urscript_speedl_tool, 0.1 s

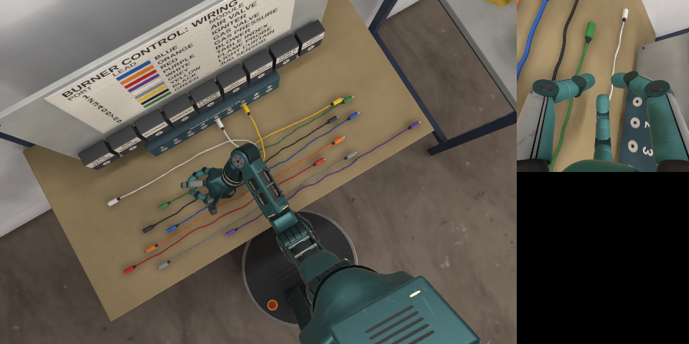R -209 1222 113, -85 53 -2, -30 -46 84, 25, tips 0 -21 152, 18 11 153, -18 10 153. Base. Camera 1281, 0 99 13, 100 0 0

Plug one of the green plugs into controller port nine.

speedl(in_tool([0.087, -0.071, 0.096, 0.46, 0.11, -0.16]), a=5)
rq_move(213)
set_thumb([0.000, 0.000, 0.000])
set_index([0.000, 0.000, 0.000])
set_middle([0.000, 0.000, 0.000])
set_base([0.000, 0.000, 0.00])
